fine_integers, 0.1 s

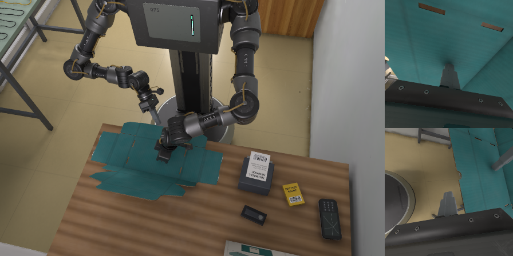R 339 -62 -10, 51 46 -73, 82 -1 57, 0. L 522 3 18, 0 -35 -94, 100 -2 0, 0. Base. Camera 1083 312 1239, -50 -14 -85, -20 98 -5
33854,-6205,-1010,18635,21482,11215,0,52160,313,1750,20438,20074,-3663,0,0,0,0

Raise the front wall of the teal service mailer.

34072,-6219,-1061,18638,21435,11272,0,52181,363,1162,20454,20091,-3629,0,-4,0,-1
